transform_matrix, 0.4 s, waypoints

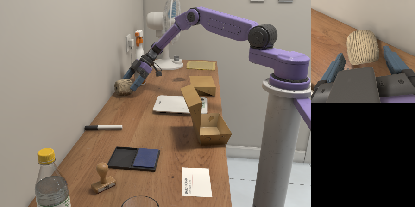R 622 -293 47, 56 44 -71, 62 -78 0, 94. Camera 289 1056 538, 14 -91 -39, -99 -15 0
matrix: 0.552 0.620 0.558 0.622 0.439 -0.785 0.437 -0.293 0.709 0.003 -0.705 0.047; gripper: 0.094

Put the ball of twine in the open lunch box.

matrix: 0.552 0.619 0.559 0.624 0.439 -0.785 0.436 -0.292 0.709 0.005 -0.705 0.042; gripper: 0.054
